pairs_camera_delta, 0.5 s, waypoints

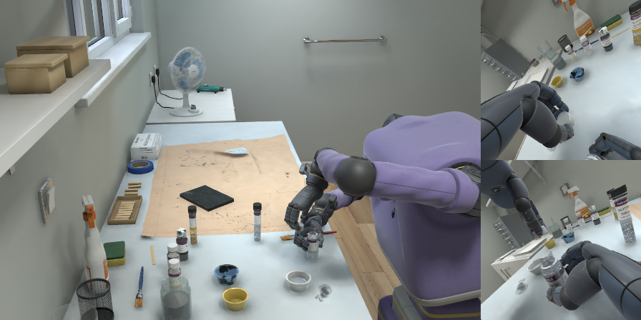R 216 255 1536, 15 67 -73, -99 4 -17, 27, tips 18 17 105, 26 60 106, 7 60 106. L 168 184 1468, 0 94 35, 70 -26 67, 19, tips 17 -21 106, 26 -55 107, 7 -56 107. Camera 828, -1 -94 -35

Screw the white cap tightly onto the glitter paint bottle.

R: position x=+0 y=+0 z=+0 grip=-15 thumb thumb_x=+1 thumb_y=+23 thumb_z=-7 index index_x=+0 index_y=-17 index_z=-7 middle middle_x=+0 middle_y=-10 middle_z=-3 | L: position x=+45 y=-4 z=+34 rotation rx=-0.1 ry=-3.7 rz=-1.9 grip=-15 thumb thumb_x=+2 thumb_y=-25 thumb_z=-8 index index_x=+0 index_y=+17 index_z=-7 middle middle_x=+0 middle_y=+10 middle_z=-3
